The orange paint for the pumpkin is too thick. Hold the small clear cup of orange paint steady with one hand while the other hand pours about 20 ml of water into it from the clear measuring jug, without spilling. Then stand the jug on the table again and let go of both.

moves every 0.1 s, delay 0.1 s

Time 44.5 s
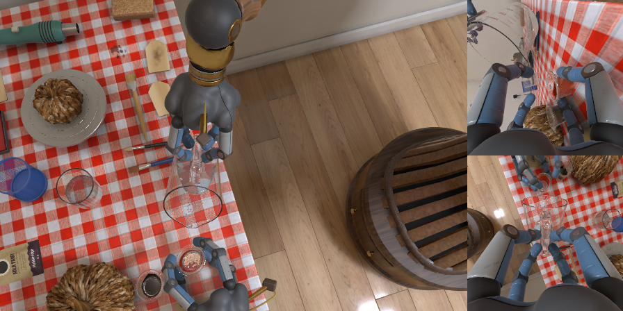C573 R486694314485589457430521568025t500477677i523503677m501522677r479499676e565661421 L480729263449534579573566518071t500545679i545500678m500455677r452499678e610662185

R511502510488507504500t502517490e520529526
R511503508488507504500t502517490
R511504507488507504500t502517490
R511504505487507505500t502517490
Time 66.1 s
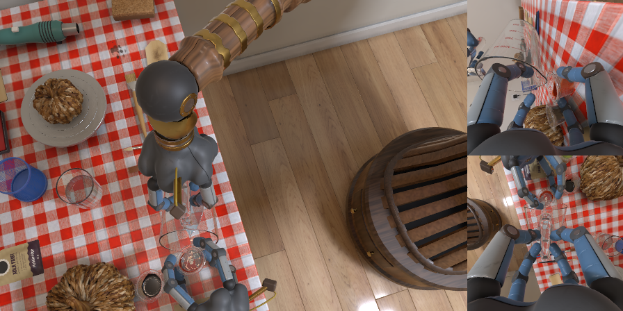C573 R480694292501596471424519563027t500476677i523503677m503523677r478498677e553644386 L480729263449534579573566518071t500545679i545500678m500455677r452499678e610662186

Rt502517490
Rt502517490
Rt502517490
Rt502517490
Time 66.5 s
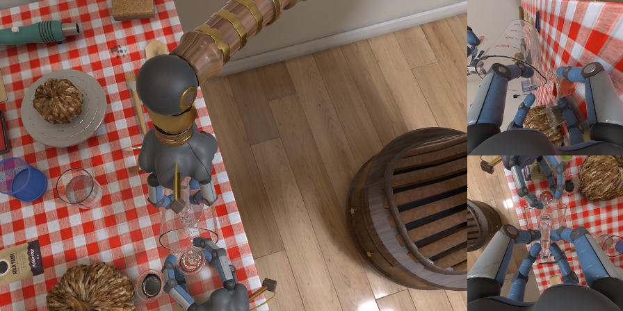C573 R480694292501595470424520562027t500476676i523503677m503523677r478498677e553645387 L480729262449534579573566519071t500545679i545500678m500455677r452499678e610662186

Rt502517490
Rt502517490
Rt502517490
Rt502517490
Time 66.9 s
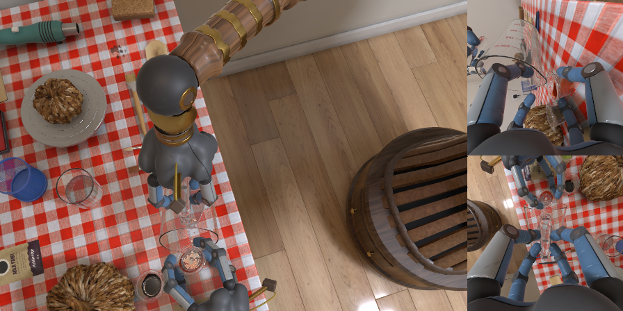C573 R480694292501595470425520562027t500476676i523503677m503523677r478498677e553645387 L480729262449534579573566518071t500545679i545500678m500455677r452499678e610662186

Rt502517490
Rt502517490
Rt503517490
Rt503517490
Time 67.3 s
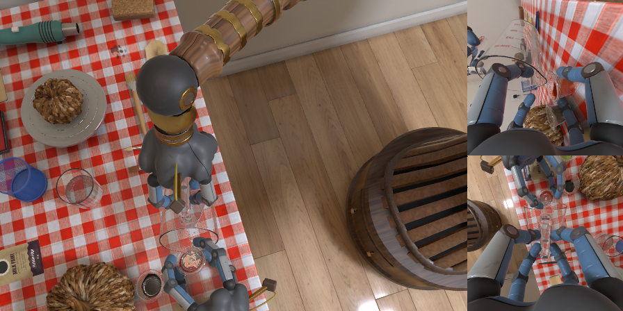C573 R480694292501595470425520562027t500476676i523503677m503523677r478498677e553645387 L480729262449534579573566518071t500545679i545500678m500455677r452499678e610662186

Rt503517490
Rt503517490
R501498502t503517490
R502498504t503517490
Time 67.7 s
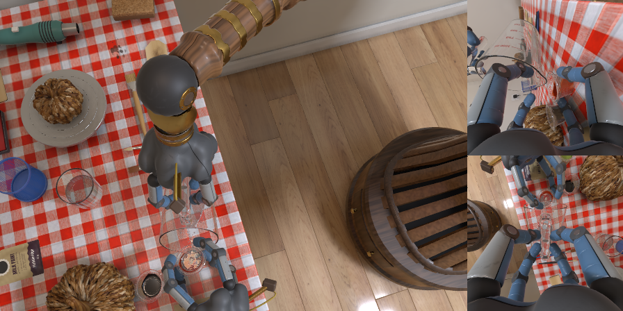C573 R480694292501595470425520562027t500476676i523503677m503523677r478498677e553645387 L480729262449534579573566518071t500545679i545500678m500455677r452499678e610662186

R502498509499500500500t503517490m484477486
R502498515498500500500t503517490
R501498519497500501500t503517491
R502498521497500501500t503517491
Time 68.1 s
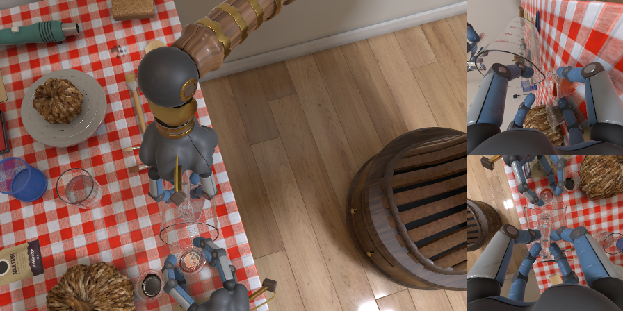C573 R480694297501595468425521562027t500476676i523503677m503523677r478498677e554646393 L480729262449534579573566518071t500545679i545500678m500455677r452499678e610662186

R503499522495500501500t503517490
R504500522493501501500t503517490e507511526
R507501521492503502500t503517490
R510499519491505503500t503517490
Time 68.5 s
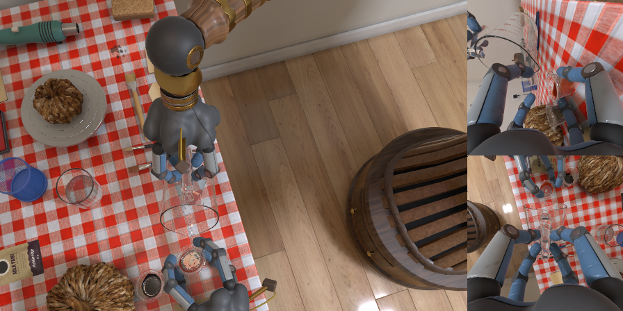C573 R481695306498592461425525561027t500476677i523503677m503523677r478498677e558651407 L480729263449534579573566518071t500545679i545500678m500455677r452499678e610662186

R513499516490506504500t503517490
R513499514489507504500t503517490
R514500513488508504500t503517490
R514501513487509505500t503517490
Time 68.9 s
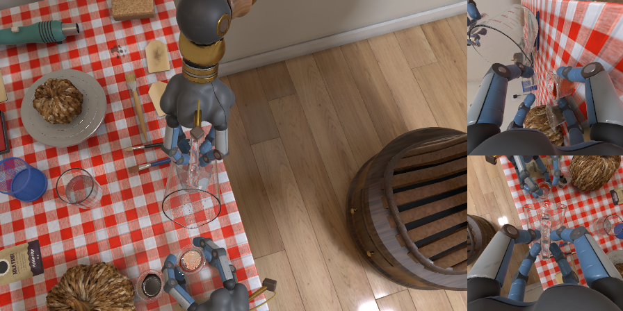C573 R485695313488585448430530564027t500476677i523503677m503523677r478498677e566662424 L480729263449534579573566518071t500545679i545500678m500455677r452499678e610662186

R514501511487509505500t503517490
R514502510487509505500t503517490e526533526
R514504508487509505500t503517490e528535523
R514505506487509505500t503517490e529539519
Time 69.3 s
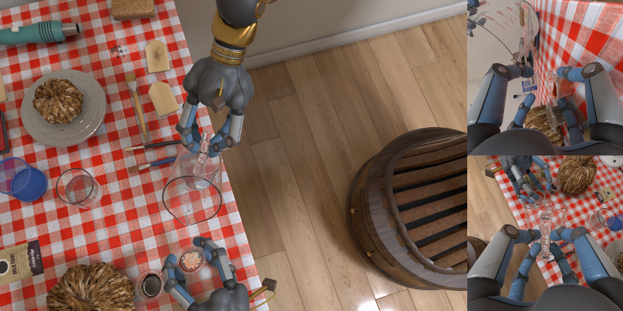C573 R490696317474572436437537568027t500476677i523503677m503523677r478498677e579676437 L480729263449534579573566518071t500545679i545500678m500455677r452499678e610662186

R514506504486508505500t503517490e529541514
R513507503486508505500t503517490
R512507502487509506500t503517490
R512507500487510506500t503517490
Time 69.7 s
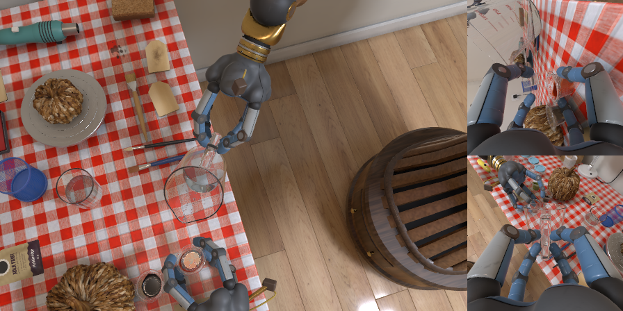C573 R495698319460556428443546568027t500476677i523503677m503523677r478498677e593694443 L480729263449534579573566518071t500545679i545500678m500455677r452499678e610662186

R512508498487509505500t503517490
R511509496487509505500t503517490
R510510495487509506500t503517490
R510510494486509506500t503517490
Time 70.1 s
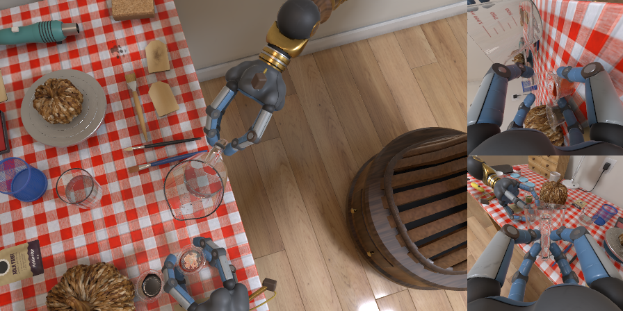C573 R498702318447541426448554566027t500476677i523503677m503523677r478498677e604710441 L480729263449534579573566518071t500545679i545500678m500455677r452499678e610662186

R509511493486509506500t503517490e539552470
R508513492487510506500t503517490e540550464
R508514491487510506500t503517490
R508516490487509505500t503517490
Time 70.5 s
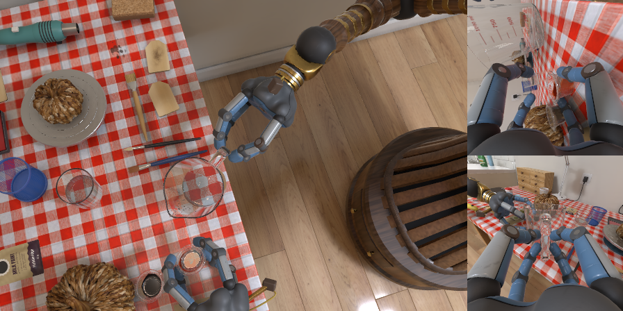C573 R501707315433519428453563561027t500476677i523503677m503523677r478498677e626738424 L480729263449534579573566518071t500545679i545500678m500455677r452499678e610662186

R507519492487508505500t503517490
R506522495489508505500t503517490
R505521497492506504500t503517490
R503517498t503517490
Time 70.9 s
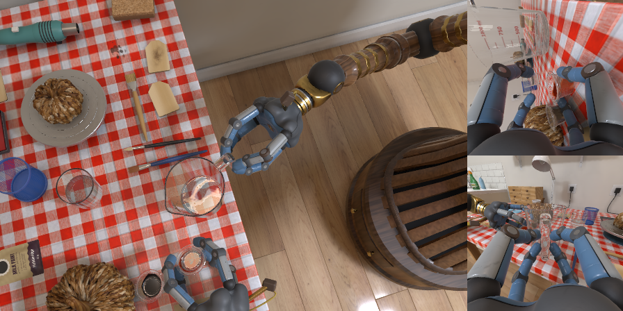C573 R504715313424502435455570555027t500476677i523502677m503523677r478498677e643751407 L480729263449534579573566518071t500545679i545500678m500455677r452499678e610662186

R501514500t503517490e502499505
R501510501t503517490e499497507
R501505501t503517490e499498504
R502503500t503517490e498499502
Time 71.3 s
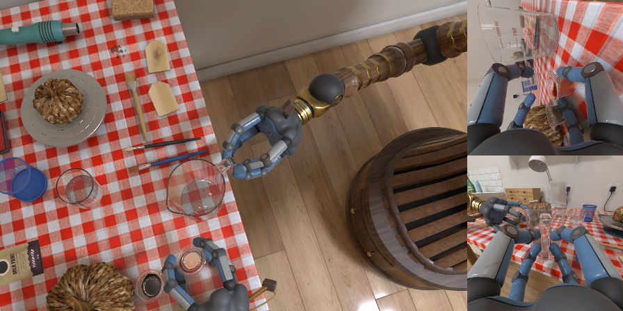C573 R504721313423500436455571554027t500476677i523502677m503523677r478498677e644750409 L480729263449534579573566518071t500545679i545500678m500455677r452499678e610662186

Rt503517490e498500501
Rt503517490
Rt503517490
Rt503517490
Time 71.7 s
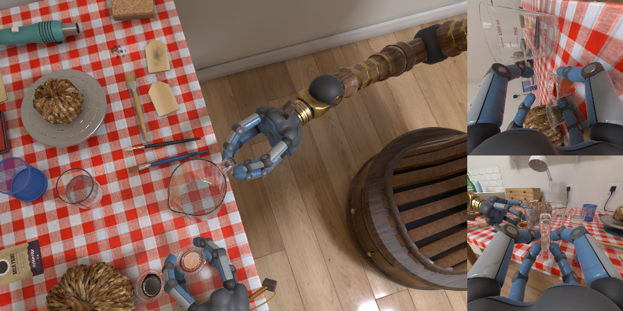C573 R504722313423500436455571554027t500476677i523502677m503523677r478498677e645750409 L480729263449534579573566518071t500545679i545500678m500455677r452499678e610662186

Rt502516491i480487488m487478486r520513488 Lt500498499m500501500
R500500500t501508496i490496495m496489495r510504495 Lt500499500r501501500
Rt500499500i500500501m500500501r500500501 Lt500501500m500499500r499500500
R501500500i501500500m499501500r499500500 Li501500500
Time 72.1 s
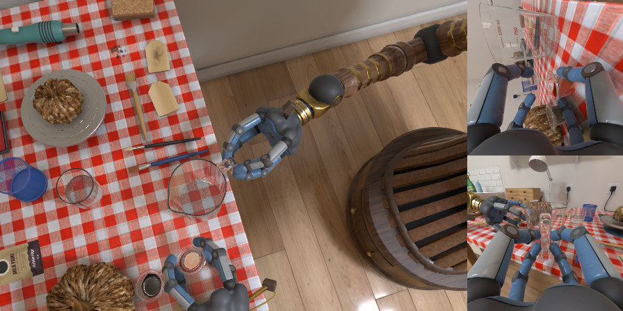C573 R504722313423500436455571554027t500476677i524503677m504523677r478497677e644750409 L481729263449534579573566518070t500546679i545500678m500455677r452499679e610662186

Rt500498500i501499500m499502500r498501500 Lt500502500i502500500m500497500r498500500
Ri502499499m498502499r497501499 Lt500503500i503500500m500497500r498500500
Rt500497500i503499500m498503500r496502500 Lt500504500i504500500m500496500r496500500
Rt500489500i511498500m497513500r487502501 Lt500509500i511500500m500490501r491501500
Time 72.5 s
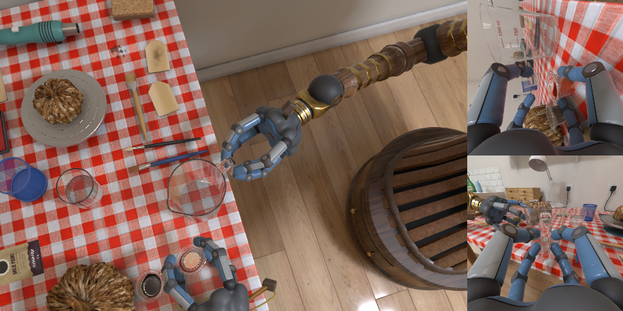C573 R504722313423500436455571554032t500473677i526503677m504525677r476497677e644750409 L480729263449534579573566519076t500548679i547500678m500452678r450498679e610662186

Rt500484501i515497501m496517501r485502502 Lt500510500i511500500m500490501r491501500
Rt500490501i511498501m497513501 Lr495501500
Rm499506501r494501501 Lr498501500
Li502500500
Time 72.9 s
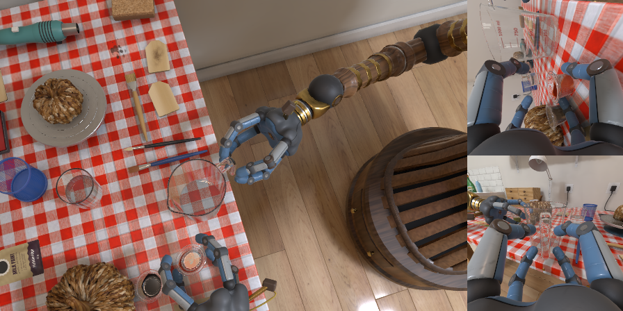C573 R504722313423500436455571554061t500459678i539501678m500540678r462499679e644750409 L480729263449534579573566518096t500559679i557500679m500443678r442499679e610662186

Lm500499500
R502499501m500499500 L502499499
R504499502 L503497497
R507498504 L505494493
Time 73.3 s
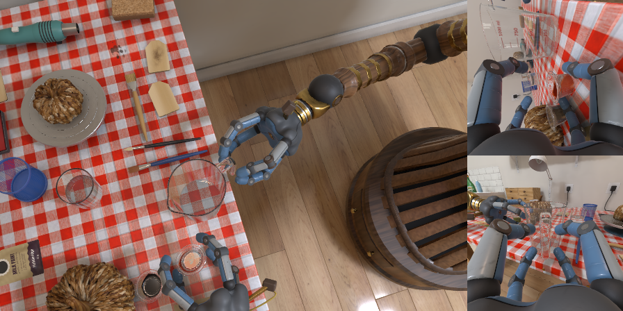C573 R504722313423500436455571554060t500460678i539501678m500540678r461499679e645750409 L481729262449534579573566518097t500559679i558500679m500442678r441500679e611662185

R510498507 L508491489
R513496510 L510487485
R517494513e510493518 L512482484
R519491515e509488527 L513476482
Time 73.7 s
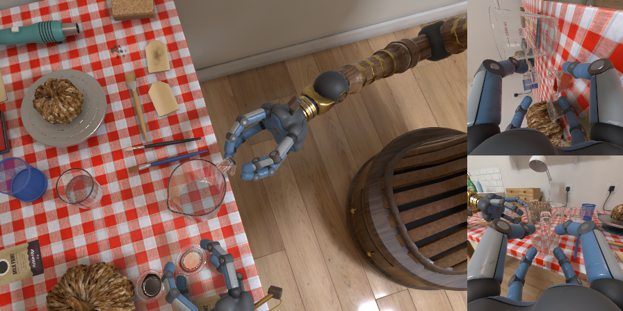C573 R509721317423500436455571554060t500460678i539501678m500540678r461499679e650749414 L484724257449534579573566519097t500559679i559500679m500442678r441500679e615657180

R520487515e506485532 L513473482
R519483514e505486529 L511470483
R517480513e504487524 L511468485
R514479512e502488520 L510469487
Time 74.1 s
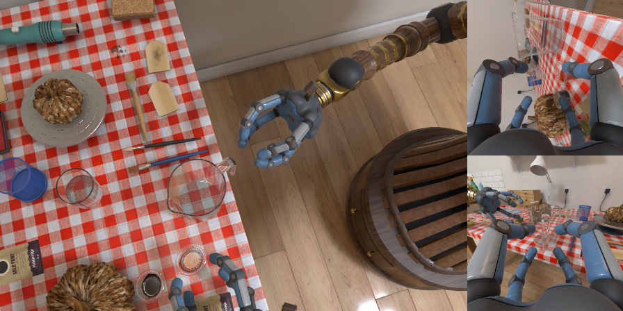C573 R517715323423500436455571555060t500460678i539501678m500540678r461500679e654743426 L489713250449534579573566519097t500559679i559500679m500442678r441500679e621647173

R512480509e499489518 L508472488
R508484506e497492513 L506479492
R505489504e497495508 L504486495
R503493502e497497504 L502492498
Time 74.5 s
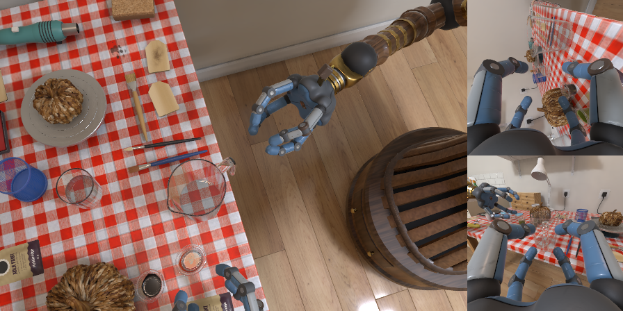C573 R521708327423500436455571555060t500460678i539501678m500540678r461500679e654740432 L492702245449534579573566519097t500559679i559500679m500442678r441500679e624641170

Re498499501
hold
hold
hold
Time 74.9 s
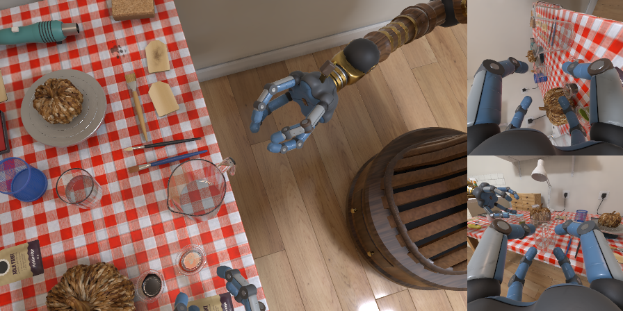C573 R521707327423500436455571554060t500460678i539501678m500540678r461500679e654739432 L492701245449534579573566518097t500559679i559500679m500442678r441500679e624640170

hold
hold
hold
hold
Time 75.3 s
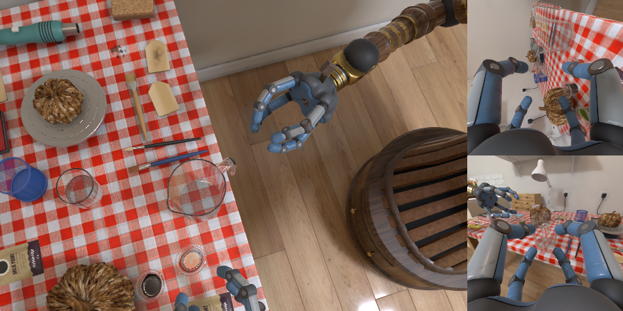C573 R521707327423500436455571554060t500460678i539501678m500540678r461500679e654739432 L492701245449534579573566519097t500559679i559500679m500442678r441500679e624640170

hold
hold
hold
hold
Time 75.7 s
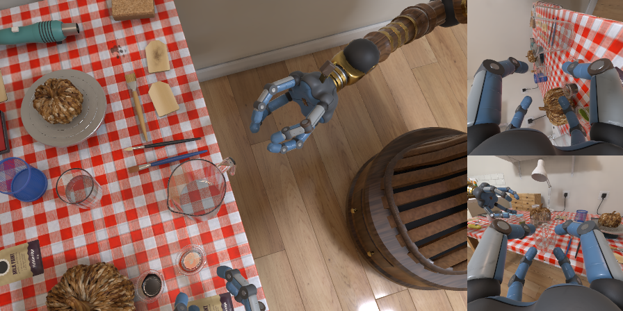C573 R521707327423500436455571554060t500460678i539501678m500540678r461500679e654739432 L492701245449534579573566519097t500559679i559500679m500442678r441500679e624640170

hold
hold
hold
hold
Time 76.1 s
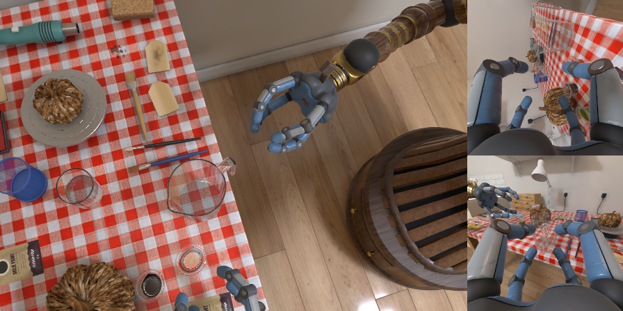C573 R521707327423500436455571554060t500460678i539501678m500540678r461500679e654739432 L492701245449534579573566519097t500559679i559500679m500442678r441500679e624640170

done
